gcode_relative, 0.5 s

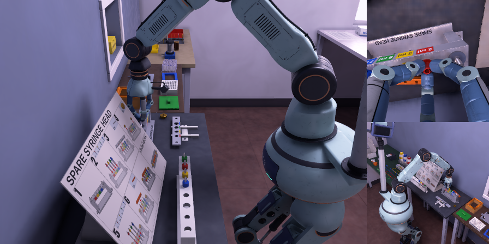R 494 -171 913, 1 2 -100, 69 72 2, 8, tips 0 -13 146, 10 5 147, -10 5 147. Base. Camera 401 823 1452, -5 -87 -49, -100 5 1

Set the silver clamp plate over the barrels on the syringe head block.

G91 G1 X0.0 Y0.0 Z0.0 A0.0 B0.0 C0.0 S17.9
M100 (thumb) 0.0 -4.8 0.7
M100 (index) 6.0 3.6 0.8
M100 (middle) -5.2 3.4 0.8
